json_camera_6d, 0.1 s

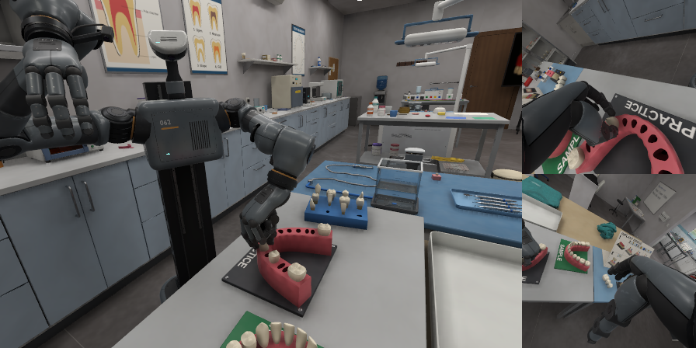R -298 -84 409, 4 94 34, 49 27 -83, 96, tips 17 -13 122, 29 106 123, 6 107 125, -18 107 121. L 6 153 557, 16 92 35, 87 -30 40, 6, tips 16 -32 124, 25 -64 125, 6 -45 63, -14 -43 56. Base. Camera 410, -5 -94 -33
{"right": {"position": [-0.298, -0.084, 0.409], "rotation": [0.870, -0.202, 0.450, 0.492, 0.271, -0.827], "gripper": 0.096, "thumb": [0.017, -0.013, 0.122], "index": [0.029, 0.106, 0.123], "middle": [0.006, 0.107, 0.125], "ring": [-0.018, 0.107, 0.121]}, "left": {"position": [0.006, 0.153, 0.557], "rotation": [-0.473, -0.236, 0.849, 0.866, -0.304, 0.397], "gripper": 0.006, "thumb": [0.016, -0.032, 0.124], "index": [0.025, -0.064, 0.125], "middle": [0.006, -0.045, 0.063], "ring": [-0.014, -0.043, 0.056]}, "base": [0.000, 0.000, 0.000]}

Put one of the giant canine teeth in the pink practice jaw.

{"right": {"position": [-0.299, -0.084, 0.409], "rotation": [0.870, -0.202, 0.450, 0.492, 0.271, -0.827], "gripper": 0.096, "thumb": [0.017, -0.013, 0.122], "index": [0.029, 0.106, 0.124], "middle": [0.006, 0.107, 0.125], "ring": [-0.018, 0.107, 0.121]}, "left": {"position": [0.008, 0.135, 0.553], "rotation": [-0.480, -0.232, 0.846, 0.863, -0.299, 0.408], "gripper": 0.014, "thumb": [0.016, -0.025, 0.124], "index": [0.025, -0.069, 0.125], "middle": [0.006, -0.044, 0.068], "ring": [-0.014, -0.041, 0.060]}, "base": [0.000, 0.000, 0.000]}
